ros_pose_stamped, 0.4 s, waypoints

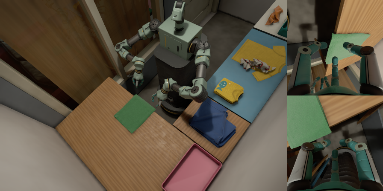R 445 -140 863, 41 3 -91, -74 -58 -36, 28, tips 0 -22 146, 19 11 147, -19 11 147. L 470 115 867, 50 -19 -85, 70 67 26, 49, tips 0 32 146, 28 -16 147, -28 -16 147. Base. Camera 851 605 2204, -24 -41 -88, -67 73 -16
right_pose: {position: {x: 0.4446, y: -0.1396, z: 0.8631}, orientation: {x: -0.869, y: 0.447, z: -0.180, w: 0.112}}
right_gripper: {position: 0.0283}
right_thumb: {thumb_x: 0.0000, thumb_y: -0.0222, thumb_z: 0.1463}
right_index: {index_x: 0.0192, index_y: 0.0111, index_z: 0.1465}
right_middle: {middle_x: -0.0193, middle_y: 0.0108, middle_z: 0.1466}
left_pose: {position: {x: 0.4704, y: 0.1152, z: 0.8667}, orientation: {x: 0.407, y: 0.871, z: 0.022, w: 0.275}}
left_gripper: {position: 0.0487}
left_thumb: {thumb_x: 0.0000, thumb_y: 0.0323, thumb_z: 0.1464}
left_index: {index_x: 0.0280, index_y: -0.0164, index_z: 0.1465}
left_middle: {middle_x: -0.0277, middle_y: -0.0164, middle_z: 0.1468}
base: {forward: 0.0000, left: 0.0000, turn_left: 0.000}

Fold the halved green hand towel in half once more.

right_pose: {position: {x: 0.4584, y: -0.1222, z: 0.8165}, orientation: {x: -0.867, y: 0.304, z: -0.370, w: 0.138}}
right_gripper: {position: 0.0487}
right_thumb: {thumb_x: 0.0000, thumb_y: -0.0322, thumb_z: 0.1463}
right_index: {index_x: 0.0275, index_y: 0.0157, index_z: 0.1465}
right_middle: {middle_x: -0.0279, middle_y: 0.0160, middle_z: 0.1466}
left_pose: {position: {x: 0.4650, y: 0.1114, z: 0.8152}, orientation: {x: 0.335, y: 0.842, z: 0.061, w: 0.418}}
left_thumb: {thumb_x: 0.0000, thumb_y: 0.0325, thumb_z: 0.1470}
left_index: {index_x: 0.0282, index_y: -0.0167, index_z: 0.1466}
left_middle: {middle_x: -0.0280, middle_y: -0.0167, middle_z: 0.1469}
base: {forward: -0.0001, left: 0.0000, turn_left: 0.000}
